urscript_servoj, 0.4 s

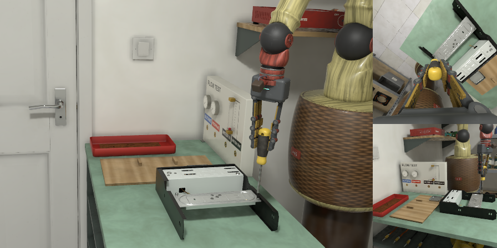R joints -30 -2 50 97 -2 35 168, 429 224 234, 1 -1 -100, 69 -73 2, 31. Torso joints 415. Camera 976 1344 620, -27 -92 -27, -96 26 5
servoj([-0.5191, -0.0409, 0.8810, 1.6949, -0.0284, 0.6044, 2.9287])
rq_move(196)
set_torso([0.415])

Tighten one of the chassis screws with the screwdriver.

servoj([-0.5198, -0.0684, 0.8660, 1.7136, -0.0281, 0.6255, 2.8411])
rq_move(213)
